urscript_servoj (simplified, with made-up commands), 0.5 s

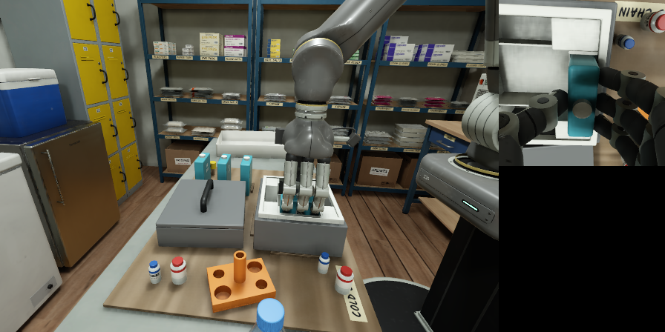R joints 8 13 10 125 -12 49 -93, 483 23 138, 1 5 -100, 15 99 5, 26, tips 0 -25 175, 30 24 177, 0 24 177, -30 24 177. Torso joints 617. Base. Camera 620 499 418, -4 -92 -39, -100 4 2
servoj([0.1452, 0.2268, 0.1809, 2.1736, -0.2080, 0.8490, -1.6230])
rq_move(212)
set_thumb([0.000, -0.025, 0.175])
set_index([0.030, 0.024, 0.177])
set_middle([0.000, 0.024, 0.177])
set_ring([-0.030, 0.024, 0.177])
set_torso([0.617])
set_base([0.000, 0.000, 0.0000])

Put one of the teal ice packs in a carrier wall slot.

servoj([0.1422, 0.2365, 0.1805, 2.1794, -0.2072, 0.8304, -1.6126])
rq_move(208)
set_index([0.030, 0.025, 0.177])
set_middle([0.000, 0.025, 0.177])
set_ring([-0.030, 0.025, 0.178])
set_base([0.000, 0.000, -0.0003])
